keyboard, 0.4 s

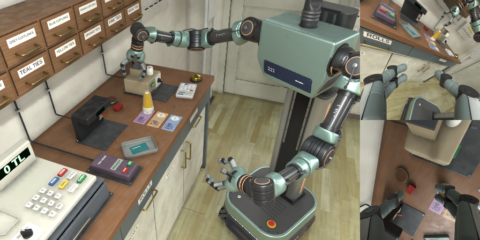R -246 728 1379, -24 97 8, 97 23 4, 63, tips 0 -42 146, 12 38 147, -12 38 147. L 125 823 799, -52 39 76, 54 -54 65, 56, tips 0 39 146, 12 -34 147, -12 -34 147. Camera 1688, -1 59 80, 100 1 0

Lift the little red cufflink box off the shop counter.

R> a46 f58 s28 i8 q27 z3 index 0 3 0 middle 0 3 0 L> a30 r46 w47 i9 e5 j23 x2 thumb 0 1 1 index 0 -7 1 middle 0 -7 1
